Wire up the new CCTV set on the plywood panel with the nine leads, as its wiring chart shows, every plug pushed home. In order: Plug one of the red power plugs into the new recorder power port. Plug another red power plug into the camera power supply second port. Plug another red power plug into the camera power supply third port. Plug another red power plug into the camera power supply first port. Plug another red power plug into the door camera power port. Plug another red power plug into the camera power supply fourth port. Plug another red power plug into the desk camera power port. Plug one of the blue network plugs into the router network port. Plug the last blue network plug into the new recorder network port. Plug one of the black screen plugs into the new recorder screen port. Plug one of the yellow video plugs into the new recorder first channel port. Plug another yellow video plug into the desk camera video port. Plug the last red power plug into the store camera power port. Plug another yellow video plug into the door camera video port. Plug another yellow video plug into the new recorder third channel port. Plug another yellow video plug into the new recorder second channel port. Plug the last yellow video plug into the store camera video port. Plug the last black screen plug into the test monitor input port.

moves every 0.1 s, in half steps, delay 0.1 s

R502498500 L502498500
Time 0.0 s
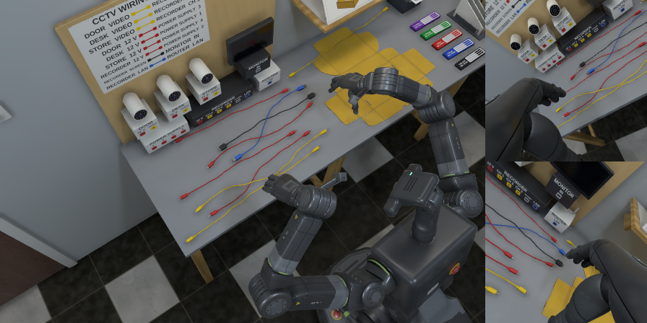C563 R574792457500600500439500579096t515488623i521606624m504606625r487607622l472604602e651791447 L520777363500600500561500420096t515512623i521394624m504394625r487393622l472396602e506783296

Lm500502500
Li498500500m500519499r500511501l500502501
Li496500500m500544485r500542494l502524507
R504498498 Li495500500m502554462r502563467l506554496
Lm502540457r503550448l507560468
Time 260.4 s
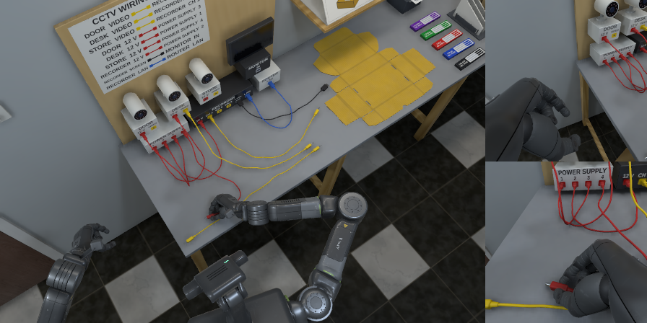C563 R457856378440576476462500593000t517535624i516556625m507544569r490540562l479540555e575819367 L386796340540588526554500416017t515475624i515430625m506457574r490460566l479461559e354803250

R502488500t500514496i501487495m500500497l500500498e498486500
R502462500t500511497i498489496m500500497r500501497l500500498
R509440509500508500500t501508498i500492497m500500497l500501498
R524436528500520502500t501504499i500497499m500501498
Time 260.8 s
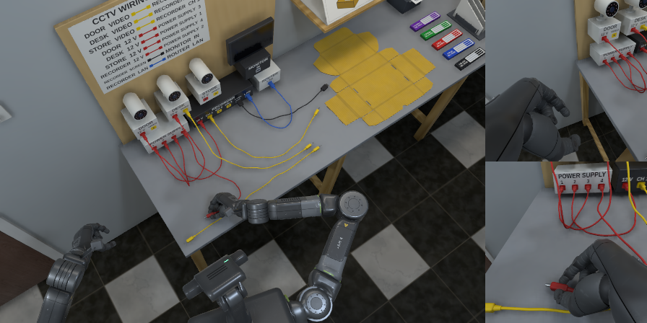C563 R457852379440576476463500593001t516535624i516557626m507544565r490541558l479541553e575816367 L386796340540588525554500416017t515475624i515430625m506457574r490460566l479461559e354803250

R536446543502530502500m500501501r500501500l500500501
R542458551502536502500m500500503r500501502
R542462553500538502500l500499502
R540462551500538504500
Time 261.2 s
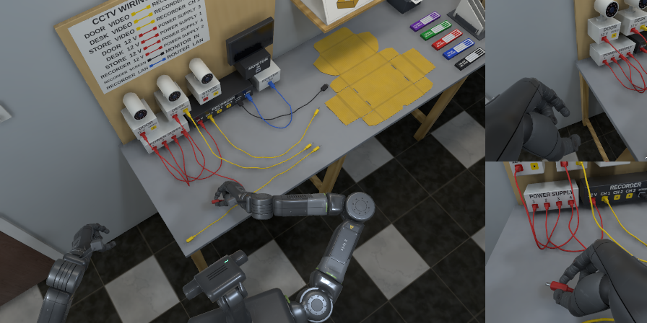C563 R464842388436576490484499599002t516534624i516558626m507544566r490542559l478541553e578812365 L386796340540588526554500416017t515475624i515430625m506457574r490460566l479461559e354803250

R536458545502538504500e500480496
R531454540502538502500e494472498
R529452536500538502500
R527450534500538502500
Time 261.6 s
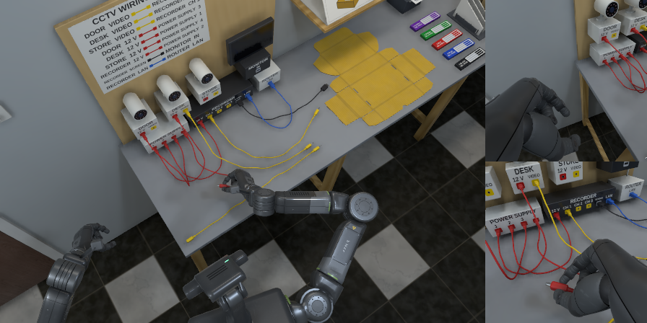C563 R471833399434574509511498599001t516534624i516558626m507544567r490542559l478540554e579808364 L386796340540588526554500416017t515475624i515430625m506457574r490460566l479461559e354803250

R527450534500538502500
R527450534500538502500
R527450534502538502500
R525450532502538502500
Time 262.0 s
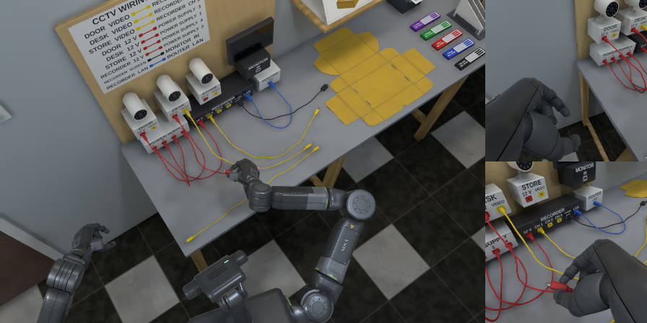C563 R477823407438573527538499592001t516534624i516558626m507544567r490542559l478540554e576802365 L386796340540588525554500416017t515475624i515430625m506457574r490460566l479461559e354802250

R522452530502536502500
R520458526500530502500
R518466523500524502500
R515474517500520502500
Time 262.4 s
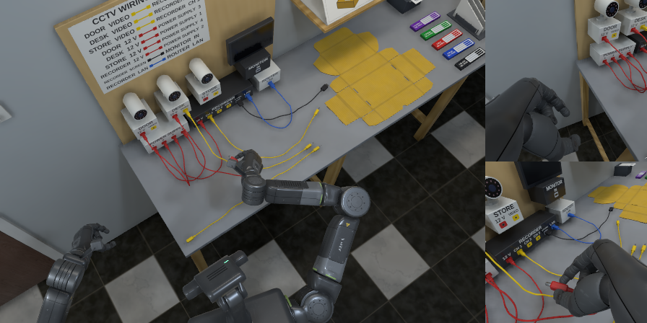C563 R481814414445572541559499581001t516534624i516558626m507544567r490542559l478540554e570797366 L386796340540588526554500416017t515475624i515430625m506457574r490460566l479461559e354802250

R511482511500514500500
hold
R502496500502502500500
hold
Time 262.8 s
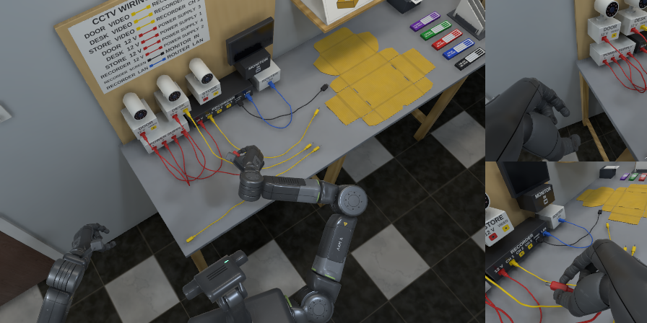C563 R483811416448572546565499576001t516534624i516558626m507544567r490542559l478540554e567795366 L386796340540588525554500416017t515475624i515430625m506457574r490460566l479461559e354802250

hold
hold
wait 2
B504498502
B515492509
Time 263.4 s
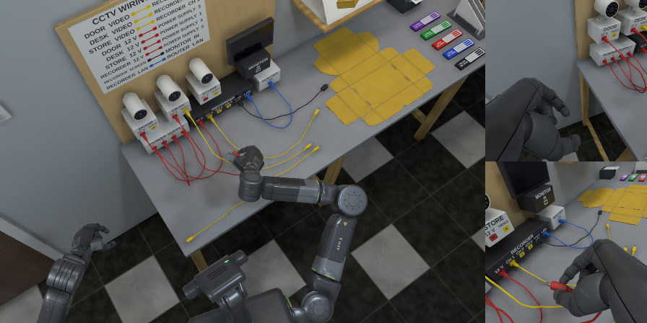C563 R483811416448572546565499576001t516534624i516558626m507544567r490542559l478540554e567795366 L386796340540588526554500416017t515475624i515430625m506457574r490460566l479461559e354802250

B528485517
R505506510498500500500 B540479524
B547476528
B548475529
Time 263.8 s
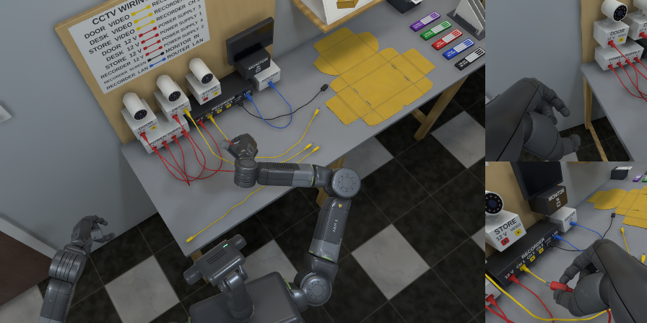C563 R476811430445572543561499579001t516534624i516558626m507544567r490542559l478540554e564795382 L384796348538588528558500419017t515475624i515430625m506457574r490460566l479461559e356802256

B546476527
B538480522
B526486516
B512494508
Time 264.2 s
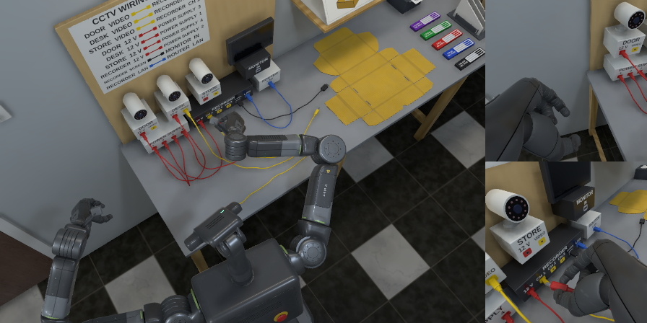C563 R465812450442572539555499584001t516534624i516558626m507544567r490542559l478540554e557795409 L380796362536588530564500424017t515475624i515430625m506457574r490460566l479461559e359803267

hold
hold
hold
hold
